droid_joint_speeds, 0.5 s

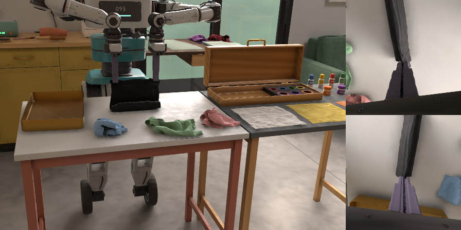R joints 106 24 -109 108 -79 73 -9, 399 -67 146, 0 1 -100, 100 -1 0, 2. L joints 94 35 -96 112 92 -85 -14, 401 118 146, 0 0 -100, -100 1 0, 2. Torso joints 388. Base. Camera 2111 -300 618, -90 27 -35, 27 96 3

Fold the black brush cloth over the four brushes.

[0.00, -0.01, 0.00, -0.04, 0.01, 0.01, -0.03, 1.00, 0.00, -0.01, 0.00, -0.04, 0.00, 0.00, -0.03, 1.00, 0.000, 0.000, 0.000, 0.000]
